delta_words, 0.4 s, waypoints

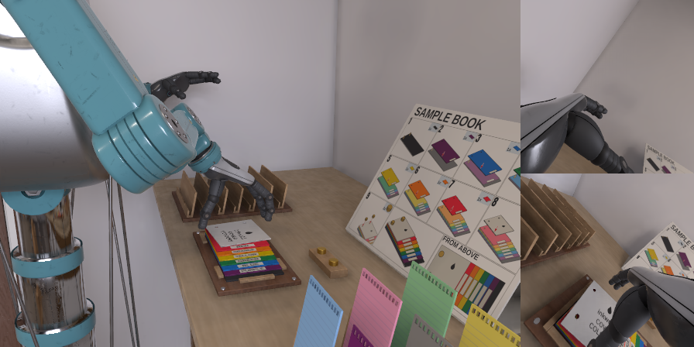R -51 332 909, 1 100 1, 92 -1 39, 96, tips 15 -20 119, 21 112 121, 4 112 122. L -154 98 1241, 75 6 -66, -63 34 -69, 96, tips 15 12 123, 21 -106 124, 4 -106 125. Base. Camera 384, 0 25 97, 100 1 0

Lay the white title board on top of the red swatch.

R left 1 down 12 tipaway 0t500502501i500499501m500500500 B500500500
